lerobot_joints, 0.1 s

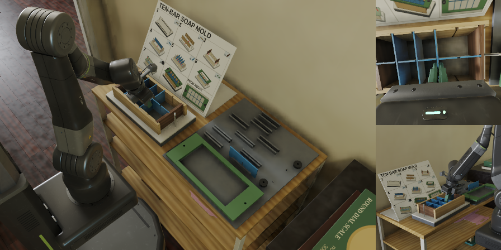R joints -32 15 125 -22 25 -132, 395 95 795, 32 1 -95, 5 -100 0, 2. Torso joints 291. Base. Camera -101 -710 1824, 41 47 -78, 75 -66 0
{"j1.pos": -31.7, "j2.pos": 14.7, "j3.pos": 125.4, "j4.pos": -21.9, "j5.pos": 24.9, "j6.pos": -132.4, "grip.pos": 2, "t1.pos": 290.9, "forward.pos": 0.0, "left.pos": 0.0, "turn_left.pos": 0.0}

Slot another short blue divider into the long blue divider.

{"j1.pos": -31.7, "j2.pos": 15.0, "j3.pos": 125.6, "j4.pos": -22.3, "j5.pos": 24.5, "j6.pos": -132.0, "grip.pos": 17, "t1.pos": 290.7, "forward.pos": 0.0, "left.pos": 0.0, "turn_left.pos": 0.0}
